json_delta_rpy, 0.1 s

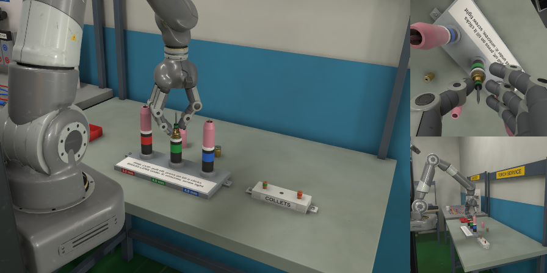R 489 112 148, -1 0 -100, -86 51 0, 17, tips 0 -19 176, 30 25 178, 0 21 178, -30 25 178. Camera -243 -601 570, 70 58 -41, 65 -76 3

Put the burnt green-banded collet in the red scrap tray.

{"arm": {"grip": 0.07, "thumb": {"thumb_x": 0.0, "thumb_y": 1.9, "thumb_z": 0.2}, "middle": {"middle_x": 0.0, "middle_y": -1.6, "middle_z": 0.0}}}
